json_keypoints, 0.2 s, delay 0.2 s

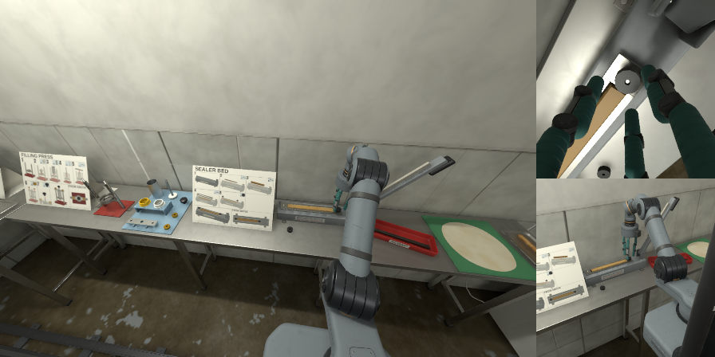R 677 -91 107, 1 1 -100, -21 -98 -1, 48. Camera 25 180 775, 77 10 -63, 13 -99 0
{"arm": {"points": [675.5, -91.7, 227.0, 684.2, -57.8, 107.4, 669.7, -124.0, 106.7]}}

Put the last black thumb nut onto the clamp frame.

{"arm": {"points": [644.7, -76.1, 233.5, 650.3, -26.0, 119.4, 680.9, -86.4, 114.6]}}
